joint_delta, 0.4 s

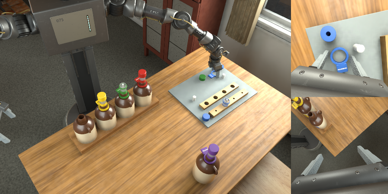R joints 127 39 -133 73 -69 42 -131, 601 -394 389, 6 25 -97, 97 -26 0, 110. L joints 68 63 -123 33 -41 24 -23, 385 823 25, 4 20 -98, 97 -22 0, 68. Torso joints 761. Base. Camera 1336 -128 1234, -59 27 -76, 41 91 0

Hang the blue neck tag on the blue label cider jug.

L499499500499500501500481 B500500500
